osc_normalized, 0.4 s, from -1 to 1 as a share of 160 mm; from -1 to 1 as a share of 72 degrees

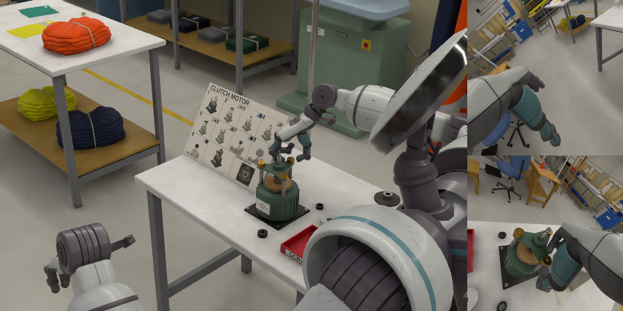R 793 -445 933, -1 -1 -100, 67 74 -1, 21, tips 24 27 133, 25 84 135, 9 54 93. L 634 436 1001, 0 0 -100, -100 0 0, 119, tips 21 13 152, 30 -130 154, 6 -130 154. Base. Camera -319 856 1924, 63 -60 -49, -69 -73 0

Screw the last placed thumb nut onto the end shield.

[-0.003, -0.003, -0.018, 0.000, 0.000, 0.000, 0.81, -0.001, 0.032, -0.002, -0.001, -0.041, -0.002, 0.000, 0.000, 0.000, 0.000, 0.000, 0.000, 0.000, 0.000, 0.000, -1.00, 0.000, 0.000, 0.000, 0.000, 0.000, 0.000, 0.000, 0.000, 0.000, 0.000, 0.000, 0.000]
